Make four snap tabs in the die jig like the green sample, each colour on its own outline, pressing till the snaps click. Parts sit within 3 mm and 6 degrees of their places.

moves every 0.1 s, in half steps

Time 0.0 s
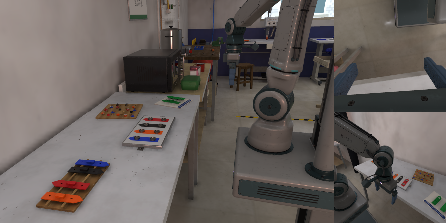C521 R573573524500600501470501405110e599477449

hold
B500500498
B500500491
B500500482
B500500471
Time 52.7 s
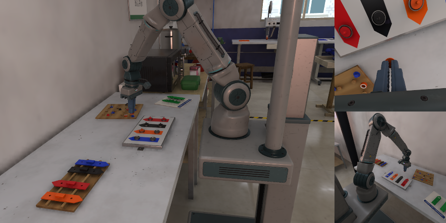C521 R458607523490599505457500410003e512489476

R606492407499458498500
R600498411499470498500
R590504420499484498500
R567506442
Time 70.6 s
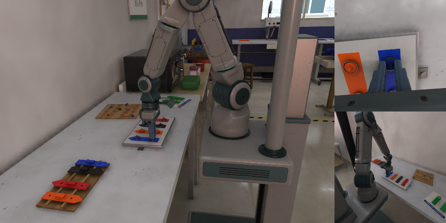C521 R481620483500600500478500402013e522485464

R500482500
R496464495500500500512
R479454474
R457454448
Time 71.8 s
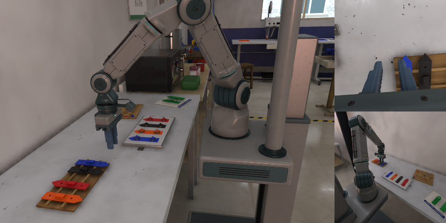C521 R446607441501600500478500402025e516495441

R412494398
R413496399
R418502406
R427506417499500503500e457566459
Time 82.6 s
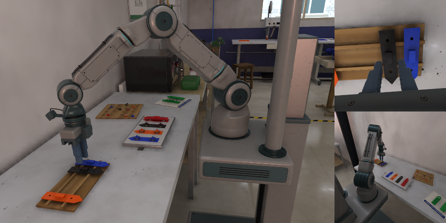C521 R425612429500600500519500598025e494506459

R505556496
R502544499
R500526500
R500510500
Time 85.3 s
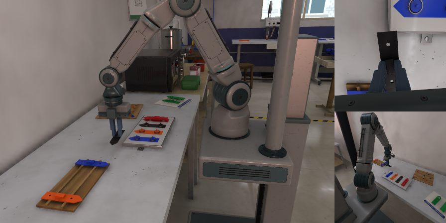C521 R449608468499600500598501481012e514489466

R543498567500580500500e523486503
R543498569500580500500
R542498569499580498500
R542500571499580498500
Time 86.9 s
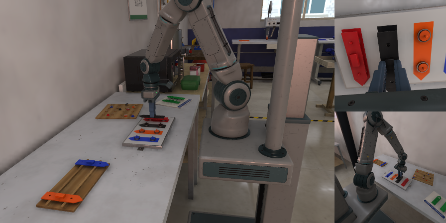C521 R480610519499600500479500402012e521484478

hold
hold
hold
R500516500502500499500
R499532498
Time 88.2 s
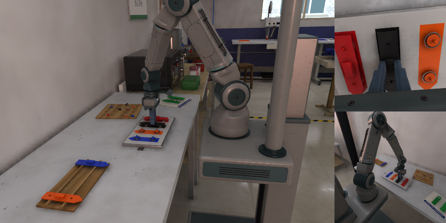C521 R480619519499600501479501402012e514488480

R500500500499500498513
R500496500
R500480500
R498460496500498500500
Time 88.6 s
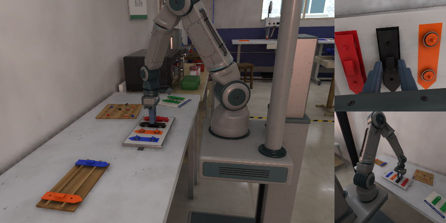C521 R480616519500600500479501402025e515487479

R488452475500480500500
R473456450500460500500
R461472425500440500500
R455486411500428500500
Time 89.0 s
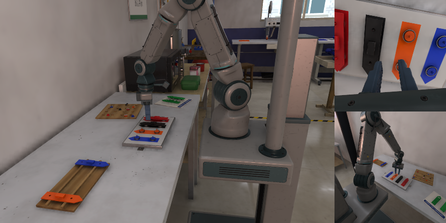C521 R474608507500600501511501401025e523484475

R450494404500420500500e501502471
R449494402500420500500
R449494402500420500500
R450494404500420500500
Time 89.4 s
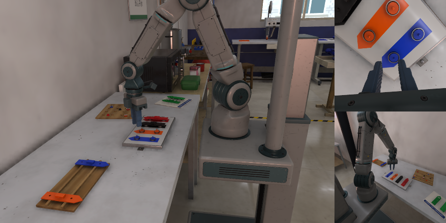C521 R464607487500600501564501423025e523484469

R450496406497420499500
R450496404497422499500
R450494404500422500500
R452494403500420500500
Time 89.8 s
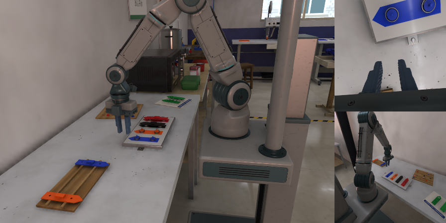C521 R454606466500600501596500471025e518487465

R450496404498420501500
R448498405498422501500e469522472
R448498405498422501500
R451498401500420500500
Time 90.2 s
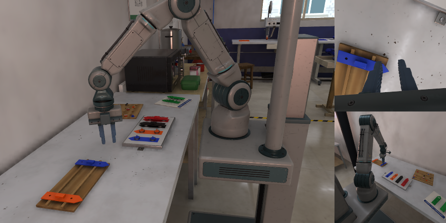C521 R443606446500600500596500528025e512491460

R450498404500420500500
R450500404498422501500
R450500404498422501500
R450498404498420501500
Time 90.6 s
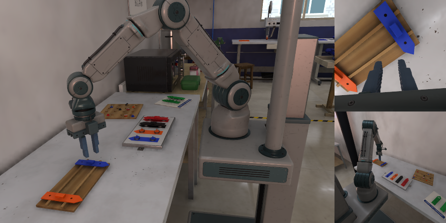C521 R433605425500600500565500576025e503499455

R449498402500420500500e456550466
R449502402500426500500e454556463
R449508402498446501500e457564457
R451510408498472501500
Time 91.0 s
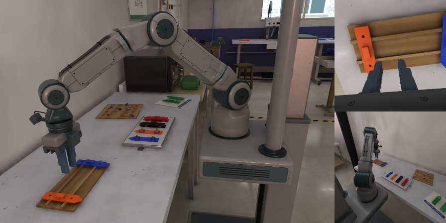C521 R422606405500600500524500597025e493510447

R463510426500490500500
R476508452
R487504479499500503500
R495500493
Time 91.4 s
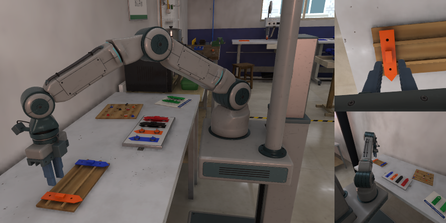C521 R418608396500600500522500598025e488520441

hold
hold
R502518499
R504538498
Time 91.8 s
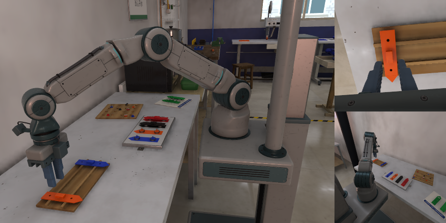C521 R418610396500600500522500598025e488520441

R506552498
R503554497
R504542498
R502526499
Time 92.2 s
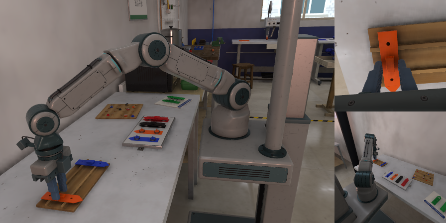C521 R419619395500600500522500598025e486524439

R500510500
hold
hold
R501500502500500500474
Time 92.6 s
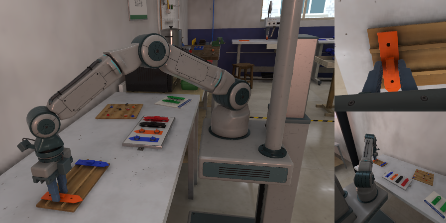C521 R419620395500600500522500598024e486525439

hold
hold
R500500500
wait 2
R500480500
R502458504500502500500
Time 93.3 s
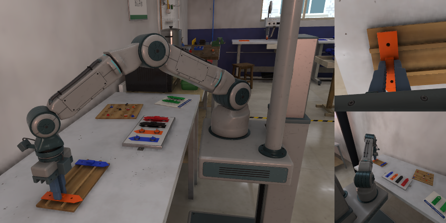C521 R419619395500600500522500598012e486524439

R510446520500518500500
R523450540500538500500
R534466562500558500500
R542482576499572498500
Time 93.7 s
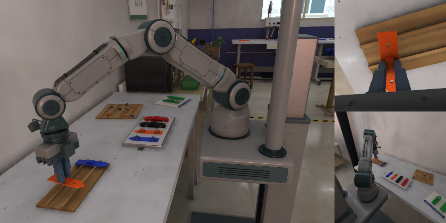C521 R423610403499600500545500589012e492514443

R546494585499580498500e543442521
R547496587500580500500
R548494584502580499500
R547494582502580499500
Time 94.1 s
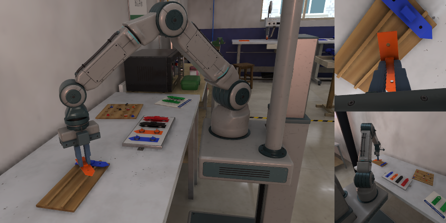C521 R432608420500600500587501550012e501502448

R547496582502580499500
R548496584500580500500
R546496585500580500500
R545496583500580500500
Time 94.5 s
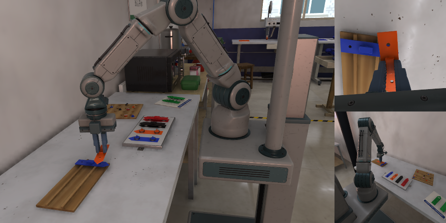C521 R442608438499600500600501494012e510494453

R547498582501580497500e535474512
R547498582501580497500
R547498582500580500500
R547498582500580500500
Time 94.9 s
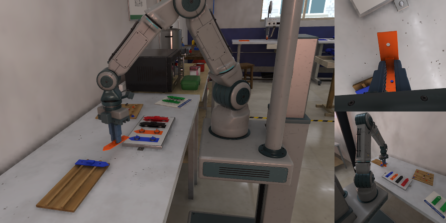C521 R451607455500600500580500440012e517489457

R547500582500578500500
R545500583502578499500
R545500583502580499500
R547500582500580500500
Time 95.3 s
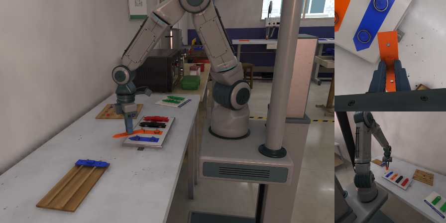C521 R461607473500600500534500406012e522485461

R547502582500580500500e514492514
R548504584499576498500e509494511
R548506586501554497500
R547510587502528499500
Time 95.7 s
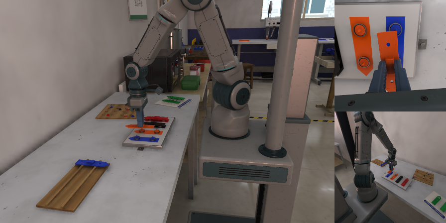C521 R471608491500600500483500401012e524484465

R537510569500510500500
R524508542
R511504521
R506502510
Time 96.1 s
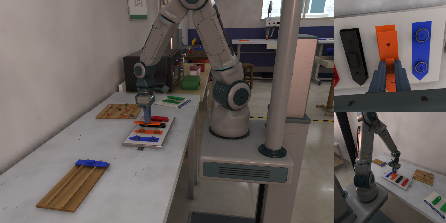C521 R476610501500600500478500402012e524484470

hold
R501500502
hold
hold
R500516500501500502500
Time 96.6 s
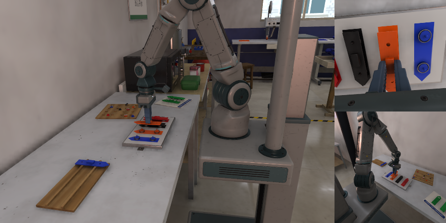C521 R477610502500600500479500402012e524484470

R499532498503500503500
R499536498
R500530500
R501524502
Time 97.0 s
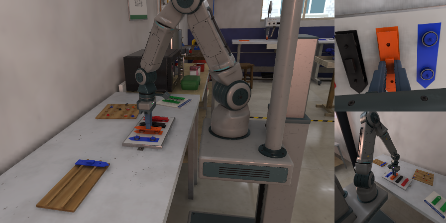C521 R477617502499600501479501402012e518486470

R500518500
hold
hold
hold
hold
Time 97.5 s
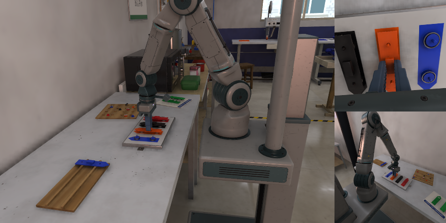C521 R477619502499600501479501402012e516487470

R500500500500500500513
hold
hold
hold
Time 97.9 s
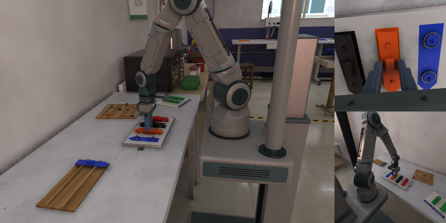C521 R477619502499600501479501402025e516487470

R501490502
R501470502
R495456493500490500500
R486452482500472500500
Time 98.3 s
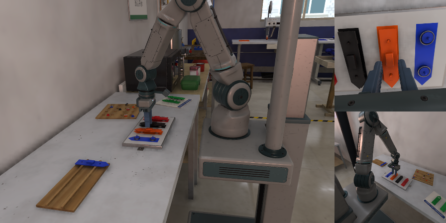C521 R476613501499600501481501402025e521485470

R475464471499450498500
R470480463499432498500
R465492458500422500500
R465494456500420500500e494504492
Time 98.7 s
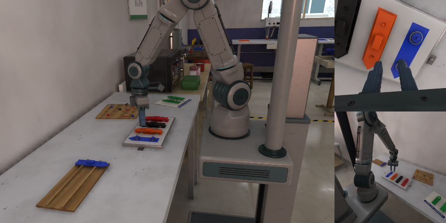C521 R469608493499600501532501405025e524483470

R465494456500420500500
R464494454500420500500
R463494457500420500500
R464494459500422500500
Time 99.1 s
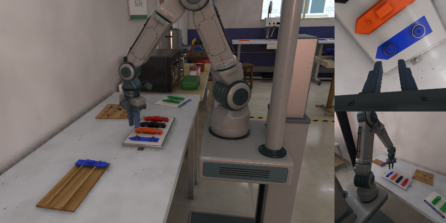C521 R462607484499600501579501439025e522484469

R465496456500422500500
R465496456499420498500
R465496456500420500500
R465496456500420500500
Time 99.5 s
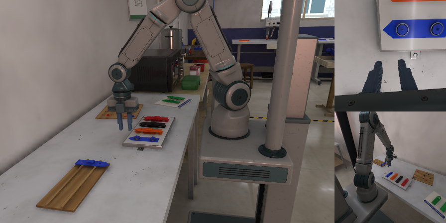C521 R455606474499600500600501492025e519486469

R465498456500420500500e480510493
R463498457500420500500
R464498454500422500500
R465498456500422500500
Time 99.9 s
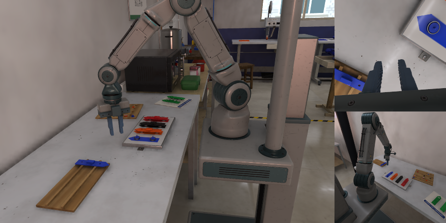C521 R447605465500600501588500548025e514488468

R465498456498420501500
R465500456497420499500
R463500457500420500500
R465500456500420500500e472518494
